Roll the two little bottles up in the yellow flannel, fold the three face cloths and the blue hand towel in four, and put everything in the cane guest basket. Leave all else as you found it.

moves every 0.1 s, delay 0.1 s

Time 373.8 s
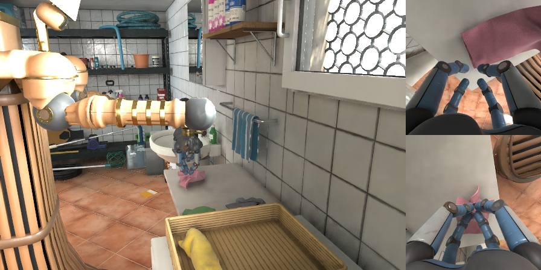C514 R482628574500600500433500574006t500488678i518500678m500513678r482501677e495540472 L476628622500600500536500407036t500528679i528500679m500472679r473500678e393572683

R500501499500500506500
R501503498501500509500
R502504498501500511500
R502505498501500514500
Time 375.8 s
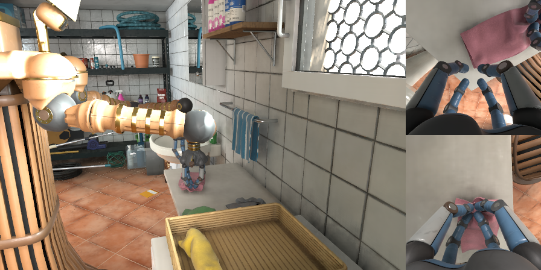C514 R488646572500600500433499574006t500488678i517500678m500513678r483501677e495550471 L476628622500600500536500407036t500528679i528500679m500472679r473500678e393572683

hold
hold
R499500498t500520486i472500481m500471479
R499501497t500510492i482500488m500483487r518499488
Rt500490498i503500497m500505497r497499497
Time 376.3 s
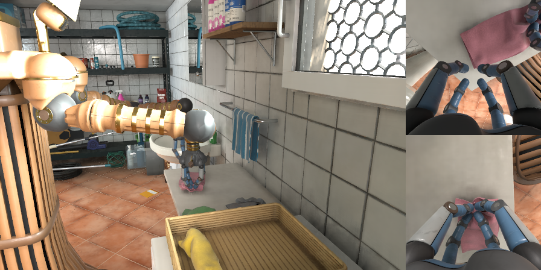C514 R488646572500600500433500574006t500488678i517500678m500513678r483501677e495550471 L476628622500600500536500407036t500528679i528500679m500472679r473500678e393572683

Rt500478501i518500501m500522501r483499501
Rt500476502i521501502m500525502r480499502
Rt500481502i518500503r480500503
Rt500494500i507500501m500509501r486500502
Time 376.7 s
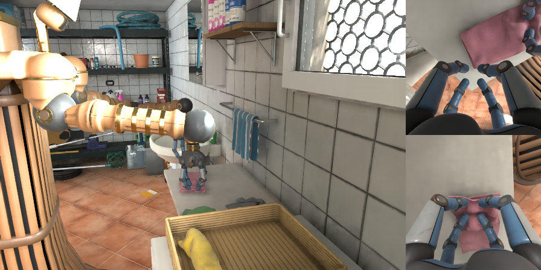C514 R487646572500600500433500574048t500466679i533500678m500533678r467500677e495550470 L476628622500600500536500407036t500528679i528500679m500472679r473500678e393572683

Ri502500501r490500502
Ri499500500m500499500r497500501
Rt500508497i489500496m500490496r512500496
Rt500514494i480500491m500480491r524500491
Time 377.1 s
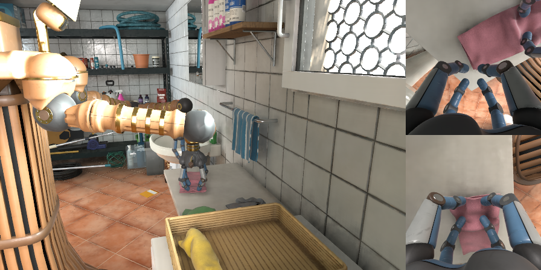C514 R488646572500600500433500574051t500464678i534500678m500534677r461500678e495550470 L476628622500600500536500407036t500528679i528500679m500472679r473500678e393572683

Rt500516493i477500489m500477489r527500488
Rt500509497i487500495m500487495r515500494
Rt500501501i500500501m500500502r501500501
Rt500496504i507500506m500507506r493500506
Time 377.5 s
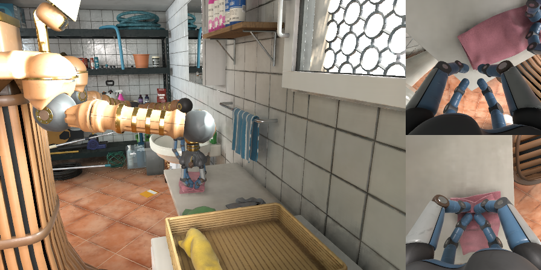C514 R488646572500600500433500574019t500478673i516500670m500516670r483500670e495550470 L476628622500600500536500407036t500528679i528500679m500472679r473500678e393572683

Rt500495504i508500506m500508506r492500506
R500499499t500495503i508500505m500508505r492500505
R500496499t500497502
R499493499i504500502r496500502
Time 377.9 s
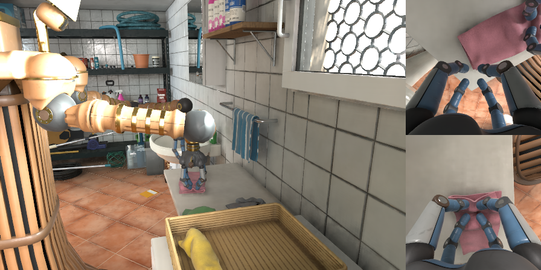C514 R488646572500600500433500574032t500473677i524500676m500524676r474500676e495550470 L476628622500600500536500407036t500528679i528500679m500472679r473500678e393572683

R499489499t500499501m500502501r497500501
R500485499t500496501i507500502m500507502r495500502
R499482498t500492501i510500502m500511502r491500502
R498485497
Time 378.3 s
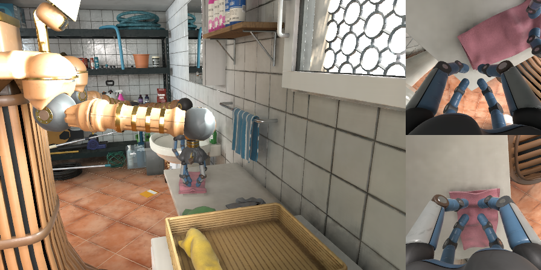C514 R488640572500600500433500574045t500468678i532500678m500532678r468500678e495547469 L476628622500600500536500407036t500528679i528500679m500472679r473500678e393572683

R499492497
Ri502500500m500502500
hold
R499498498
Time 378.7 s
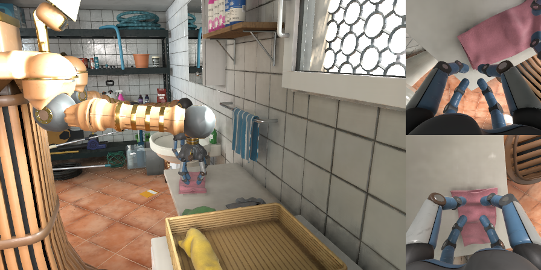C514 R487638571500600500433500574054t500464679i536500679m500537679r463500679e495546469 L476628622500600500536500407036t500528679i528500679m500472679r473500678e393572683

R498494496
R497490495
R497488494
R497489494
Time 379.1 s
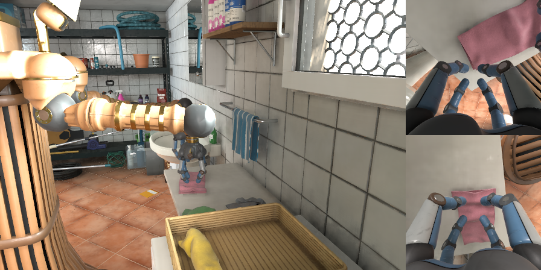C514 R487635570500600500433500574054t500464679i537500679m500537679r463500679e495545468 L476628622500600500536500407036t500528679i528500679m500472679r473500678e393572683

R498493496
hold
hold
hold
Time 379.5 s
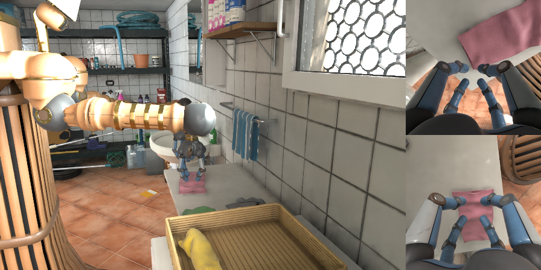C514 R486633569500600500433500574054t500464679i537500679m500537679r463500679e495543466 L476628622500600500536500407036t500528679i528500679m500472679r473500678e393572683

R494498494500499497500t500497500i503500500m500503500r497500500 L499499498500501500500t500504500i504500500m500497500r496500500
R489496489501498494500 L500499497500502500500t500509500i509500500m500491500r490500500
R483495485501497491500t500497500e500489491 L500499495500504500500t500514500i514500500m500486500r485500500
R479495482501497489500e500487493 L501499494500505500500t500512500i513500500m500487500r487500501e504501498
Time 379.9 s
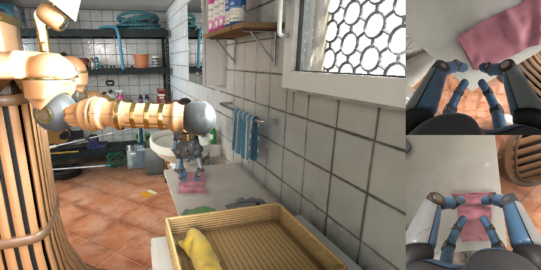C514 R484632566506600501432503573059t500461679i539500679m500539679r461500679e495542464 L477628621500600500534500406048t500534679i533500679m500467679r467500678e394572683

R476496482501496487500e500488496 L502499491500506500500e508497497
R473497483501496486500e500490502 L503499489501506500500e511497495
R472499486501496485500e501493511 L503499487501505500500e512500494
R471501489501495485500e501497520 L504500485500504500500e512501493
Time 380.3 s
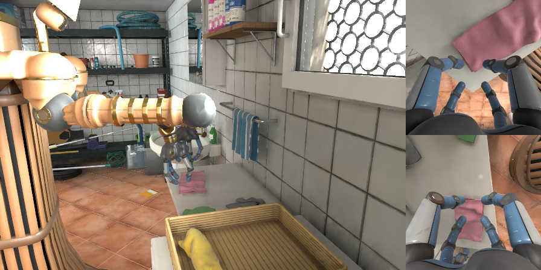C514 R473630559526596504430516569060t500460679i539500679m500540679r460500679e495536463 L478628618500600501526501403068t500544679i544500679m500456679r457500679e397571682

R471504493501495485500e501502530 L505502480e515502491
R471507497501496485500e500507539 L506504476e518503488
R470510500501496485500 L508506473e520505486
R470512502501495485500 L508507473e520505485
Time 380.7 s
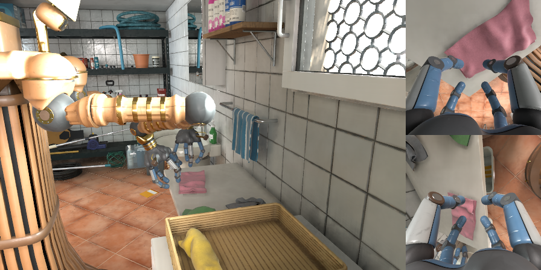C514 R462632557547588509430531565060t500460679i539500679m500540679r460500679e495537475 L481629609500600500523501403068t500544679i544500679m500456679r456500679e403572678

R470514504501495485500 L507508474e518506485
R470515505502496485500 L506509477e515506486
R470518506502496485500 L505513481e511508488
R471520508501496485500 L504516485e508509490
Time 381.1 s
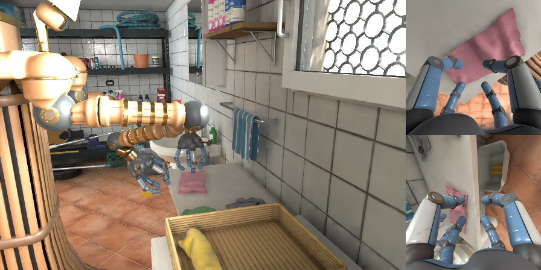C514 R448639559567573516435546561060t500460679i539500679m500540679r460500679e489551508 L484634597500600501523501403068t500544679i544500679m500456679r456500679e412575671

R475519509500496487500e471520561 L503516488
R479516508500497490500e468499562 L502514491
R484512506501498493500e470488554 L501511494
R488509504500499495500e476490539 L500508496
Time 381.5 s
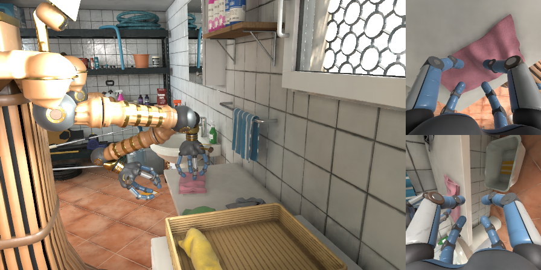C514 R439646564577561521440555558060t500460679i539500679m500540679r460500679e475555535 L486641594500600500523500403068t500544679i544500679m500456679r456500679e414578668

R494505502500500497500e486494521 L500504497
hold
L499500498
hold
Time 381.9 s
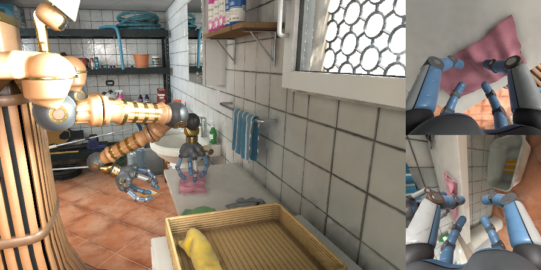C514 R438648564578558521442557558060t500460679i539500679m500540679r460500679e471554541 L486642593500600500523500403068t500544679i544500679m500456679r456500679e414579667

R499500499
L499500499
L500501499
L500502499
L499503499
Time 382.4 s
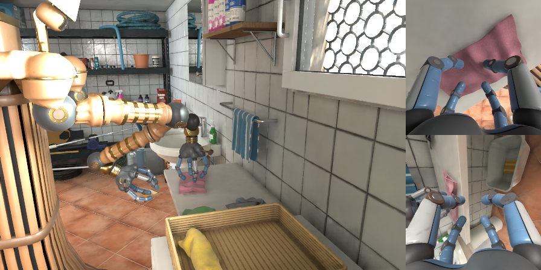C514 R438648564578559521442557558060t500460679i539500679m500540679r460500679e471554541 L486643593500600500523500403068t500544679i544500679m500456679r456500679e413579667

L499504499
L499504499
L500504499
L500503499
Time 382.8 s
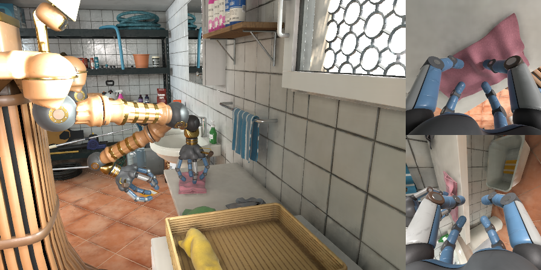C514 R438648564578559521442557558060t500460679i539500679m500540679r460500679e471554541 L485645593500600500523500403068t500544679i544500679m500456679r456500679e413580667

L500502499
L499502499
hold
hold
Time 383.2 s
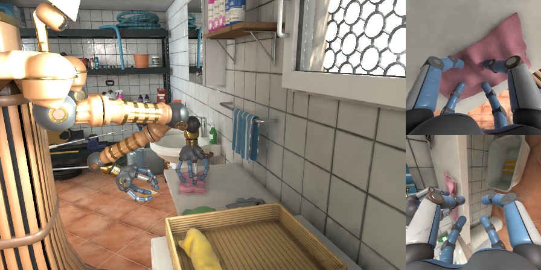C514 R438648564578559521442557558060t500460679i539500679m500540679r460500679e471554541 L486646593500600500523500403068t500544679i544500679m500456679r456500679e413581667

hold
hold
Lm499500500
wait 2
L500500498500503500500i500499501m500500501
L500500497500505500500r499501500
L500501496500507499500
L500501495500510499500m500501500
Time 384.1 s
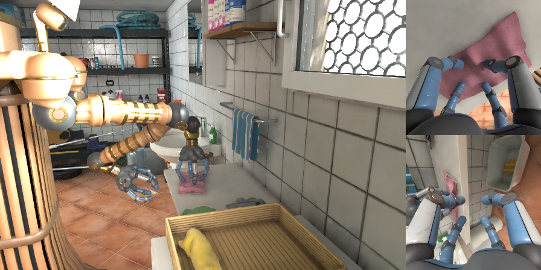C514 R438648564578559521442557558060t500460679i539500679m500540679r460500679e471554541 L486646593500600500518500402068t500544679i544499679m500456679r456500679e413581667

L500500494500512500500i500501500
L500501493500513500500t500501501e507493498
L500501493500513500500
L499500493500513500500i500501500
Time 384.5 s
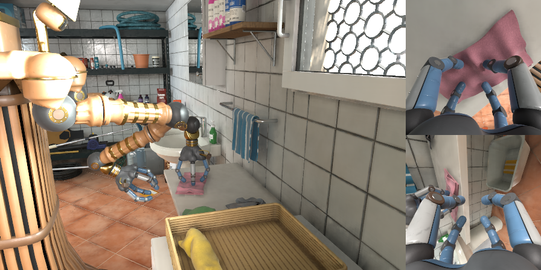C514 R438648564578559521442557558060t500460679i539500679m500540679r460500679e471554541 L486646591501600500503500400068t500544679i543499679m499456679r456500679e415579666

L499501493500514500500
L499501493500514500500m501500500r500499500
L499501493500513500500i501501500
L499501493500513500500t500501500m501500499
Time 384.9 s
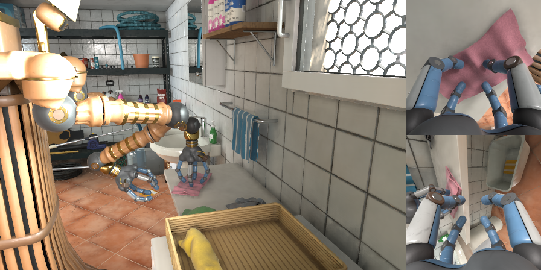C514 R438648564578559521442557558060t500460679i539500679m500540679r460500679e471554541 L486646589500600500482500402068t500544679i543500679m499456679r456501679e417577666

L499501493500514500500m501500499e505494498
L498501493500514500500i501501500
L498501493500513500500m501500500
L498501493500513500500
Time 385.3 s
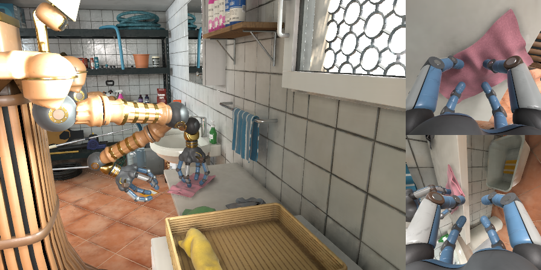C514 R438648564578559521442557558060t500460679i539500679m500540679r460500679e471554541 L486646586500600500461500408068t500544679i543500679m500457678r456500679e419574665

L498500493500514500500
L498500492500514500500t500501500
L497501492500513500500
L497501493500513500500m501500501e505495497
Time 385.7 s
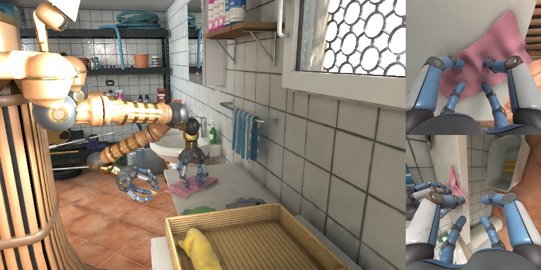C514 R438648564578559521442557558060t500460679i539500679m500540679r460500679e471554541 L485646583501600500443501418068t500544679i543500679m500456678r456500679e420573664

L497501493500514500500e505494498
L496501492500514500500m500500501e505496497
L496500492500513500500i502500500r500501501
L496501492500513500500
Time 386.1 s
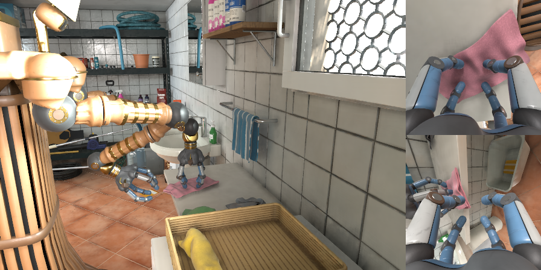C514 R438648564578559521442557558060t500460679i539500679m500540679r460500679e471554541 L484646581501600500428501431068t500544679i543500679m500456679r456500679e422570663

L496501492500514500500
L495501492500513500500
L495501493500511501500
L496501494500510501500
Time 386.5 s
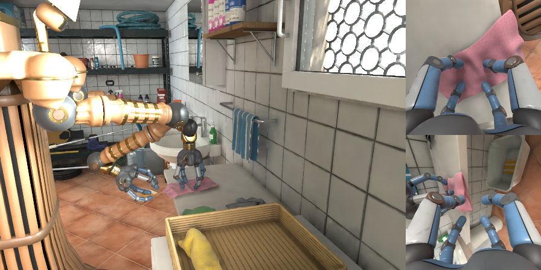C514 R438648564578559521442557558060t500460679i539500679m500540679r460500679e471554541 L483646578501600501416501446068t500544679i545500679m500456679r456500679e424569662

L497501495500508500500i500501501m500500499
L497501496500505500500
Lr500500499
Lt500500501m501499500
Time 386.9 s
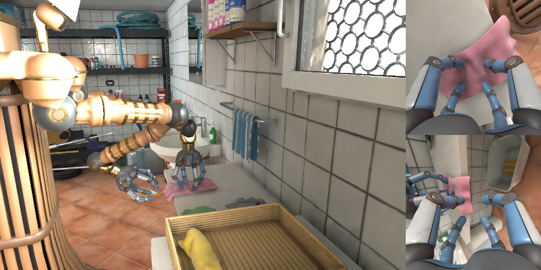C514 R438648564578559521442557558060t500460679i539500679m500540679r460500679e471554541 L482646577501600501411501454068t500544679i544500679m500457679r456500679e424569662

Lt500500501
Lt500500499
Rt500497500i503500500m500503500r497500500 Lt500500499
R500501498t500492500i509500500m500508500r492500500e499494502 L498501498500502500500r499499501e501498500
R501503498t500487500i514500500m500513500r486500500e498491505 L497501498500503500500
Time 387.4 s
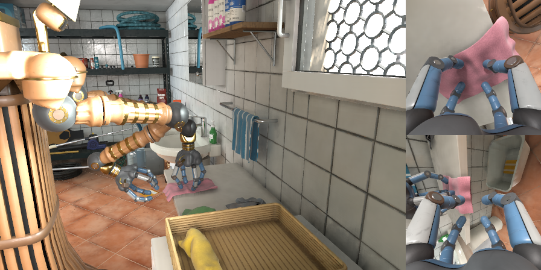C514 R438648564578559521442557558067t500457679i543500679m500543679r457500679e470553541 L482646576500600501410501456068t500543678i544500679m500456678r456500678e424569662

R502504498t500484500i517500500m500517500r483500500e497490506 L496501498500504500500t500501501
R503505497t500488500e499491504 L495500498500504500500i500500499m500500501
R504505498e501493501 L496499498500503500500
R505505499 L498498498500502500500
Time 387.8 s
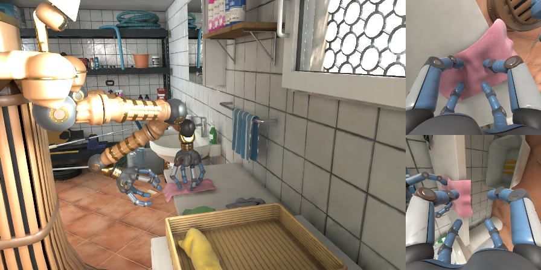C514 R439650564578558521442557558098t500441679i558500679m500558679r442500679e469551544 L481646576501600500408501460069t500544679i544500679m500455679r456499679e424568662

R504504500 L499495499m500501500r500501500
R504504500 L499491499i500500501
R503503500 L499489499
R503501500 L499489499
